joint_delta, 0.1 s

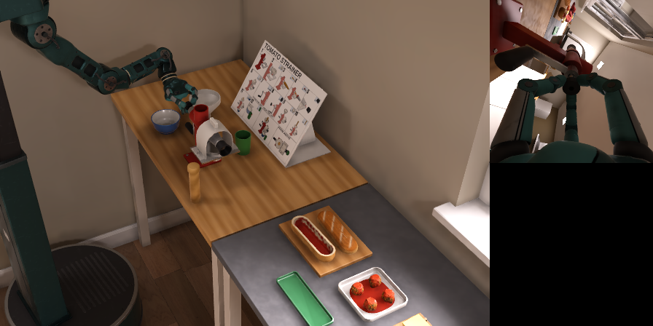R joints -9 32 60 -49 -105 100, 509 -154 1029, -16 -99 0, 1 0 100, 21, tips 0 -18 151, 16 9 151, -18 10 151. Torso joints 765. Base. Camera -489 -1812 2335, 47 62 -63, 80 -60 0

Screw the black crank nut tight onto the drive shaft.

R506498506498502493485t499526485i465487476m536478470 B500500500
